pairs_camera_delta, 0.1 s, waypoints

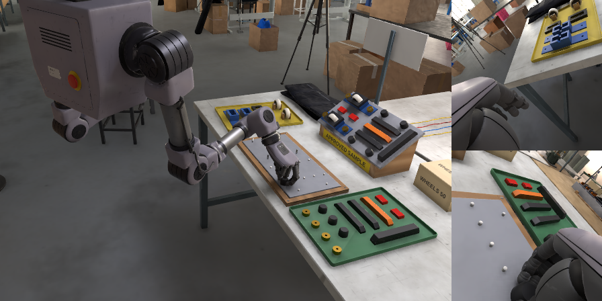R 202 97 1300, -3 87 48, 77 33 -54, 21, tips 15 29 124, 22 64 125, 5 66 125, -12 43 56, -28 40 51. L -312 -199 1600, -2 86 50, -62 39 -69, 96, tips 15 12 123, 26 -105 124, 5 -106 125, -16 -106 122, -40 -102 103. Base. Camera 773, 2 -86 -50

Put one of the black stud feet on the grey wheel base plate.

R: position x=+0 y=-17 z=-10 rotation rx=+0.0 ry=-0.2 rz=+0.2 grip=+3 thumb thumb_x=+0 thumb_y=-3 thumb_z=-1 index index_x=+0 index_y=+4 index_z=+0 middle middle_x=+0 middle_y=+4 middle_z=+0 ring ring_x=+0 ring_y=-1 ring_z=+1 little little_x=+0 little_y=+0 little_z=+0 | L: position x=+0 y=-1 z=+0 rotation rx=-0.1 ry=+0.3 rz=-0.1 thumb thumb_x=+0 thumb_y=+0 thumb_z=+0 index index_x=+0 index_y=+0 index_z=+0 middle middle_x=+0 middle_y=+0 middle_z=+0 | base forward=+0 left=+0 turn_left=+0.0
